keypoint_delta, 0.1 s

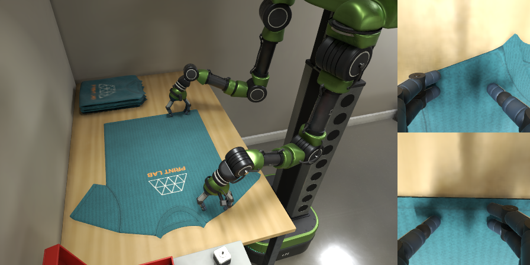R -98 876 1215, 0 100 0, 93 0 38, 61, tips 0 -40 146, 12 39 147, -12 39 147. L 69 878 628, 0 100 0, -98 0 -17, 61, tips 0 40 145, 12 -39 147, -12 -39 147. Base. Camera 1716, 1 64 77, 100 -1 0

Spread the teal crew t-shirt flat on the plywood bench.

R501506501495499498503499502t500499500i500500500m500500500 L500506500496501499505501501t500500500i500500500m500500500 B500500500
